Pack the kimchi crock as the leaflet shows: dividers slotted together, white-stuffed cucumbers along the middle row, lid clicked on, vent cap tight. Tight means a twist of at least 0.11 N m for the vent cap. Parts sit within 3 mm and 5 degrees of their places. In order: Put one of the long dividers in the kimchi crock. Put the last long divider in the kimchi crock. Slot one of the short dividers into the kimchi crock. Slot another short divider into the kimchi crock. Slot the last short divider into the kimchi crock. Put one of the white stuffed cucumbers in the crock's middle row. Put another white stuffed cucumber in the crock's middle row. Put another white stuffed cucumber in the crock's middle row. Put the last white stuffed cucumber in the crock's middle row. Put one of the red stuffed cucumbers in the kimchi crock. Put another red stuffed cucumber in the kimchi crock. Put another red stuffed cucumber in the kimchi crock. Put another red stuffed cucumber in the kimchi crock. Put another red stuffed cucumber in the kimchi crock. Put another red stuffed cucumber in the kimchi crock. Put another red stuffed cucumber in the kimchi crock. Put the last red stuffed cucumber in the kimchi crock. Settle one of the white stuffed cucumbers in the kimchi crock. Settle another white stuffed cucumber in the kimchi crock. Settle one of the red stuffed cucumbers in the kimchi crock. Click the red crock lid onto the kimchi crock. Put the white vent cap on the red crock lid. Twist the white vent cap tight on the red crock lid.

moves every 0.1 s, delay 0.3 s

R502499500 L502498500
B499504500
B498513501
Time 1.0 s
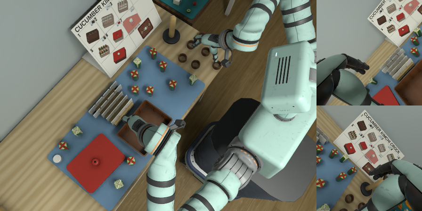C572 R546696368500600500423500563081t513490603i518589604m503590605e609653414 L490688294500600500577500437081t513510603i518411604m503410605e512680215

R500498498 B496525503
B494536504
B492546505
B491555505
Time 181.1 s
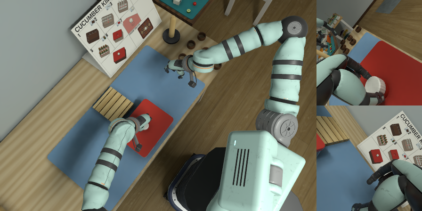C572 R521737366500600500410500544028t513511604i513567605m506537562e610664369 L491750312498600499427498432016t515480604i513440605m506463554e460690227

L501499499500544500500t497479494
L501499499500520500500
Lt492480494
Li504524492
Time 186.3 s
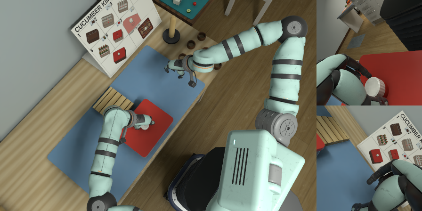C572 R521737366500600500410500544028t513511604i513567605m506537562e610664369 L491750312501600500404501472029t515490604i513432605m505464558e463703236

L501497499500499500500m500500501
L501490499500494501500
L500482499500487501500
L494472491500482500500
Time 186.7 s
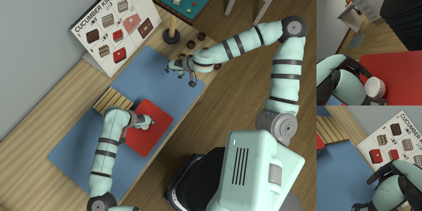C572 R521737366500600500410500544028t513511604i513567605m506537562e610664369 L491750312501600500404501472030t513490604i513432605m505463562e463703236

L487465481500480500500
L482464474500480500500
L480467472500482500500
L484474477500487499500
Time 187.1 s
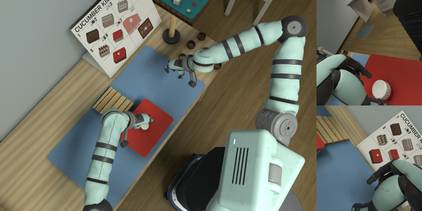C572 R521737366500600500410500544028t513511604i513567605m506537562e610664369 L489741310499600500412499452030t513491604i513432605m505463562e461698231

L489482483500492499500
L494490491
L498496497499499500500
hold
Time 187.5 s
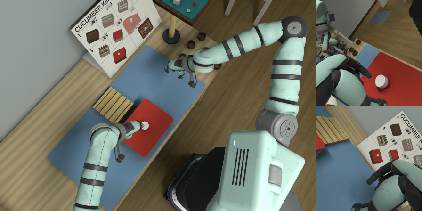C572 R521737365500600500410500544028t513511604i513567605m506537562e610664369 L482729300500600500425500434030t513491604i513432605m505463562e458689214

hold
hold
hold
L501499499
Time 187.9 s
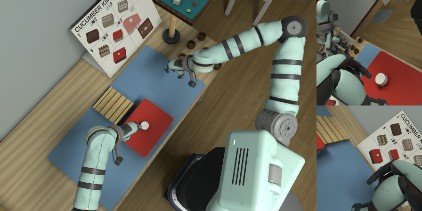C572 R521737366500600500410500544028t513511604i513567605m506537562e610664369 L481727298500600500428500431030t513491604i513432605m505463562e458688212

hold
hold
hold
hold
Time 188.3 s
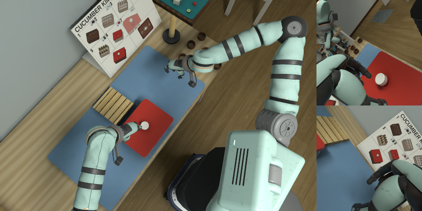C572 R521737366500600500410500544028t513511604i513567605m506537562e610664369 L481727298500600500427500431030t513491604i513432605m505463562e458688212

hold
hold
hold
hold
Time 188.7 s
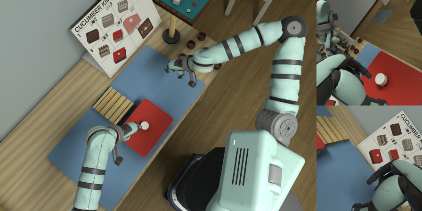C572 R521737366500600500410500544028t513511604i513567605m506537562e610664369 L481727298500600500427500431030t513491604i513432605m505463562e458688212

done
